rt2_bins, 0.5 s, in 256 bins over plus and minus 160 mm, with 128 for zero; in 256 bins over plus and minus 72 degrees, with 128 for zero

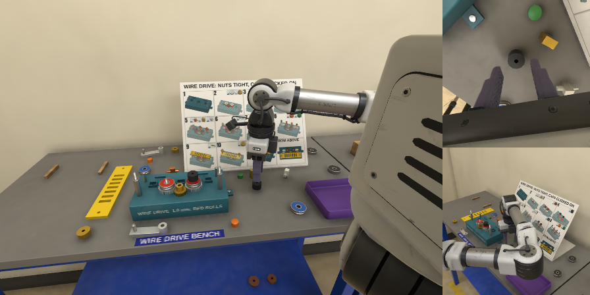R 636 28 57, 0 -1 -100, 92 -40 0, 40. Base. Camera 143 184 412, 88 -9 -47, -11 -99 -1

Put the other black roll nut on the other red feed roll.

0 128 128 122 128 128 134 162 128 128 128
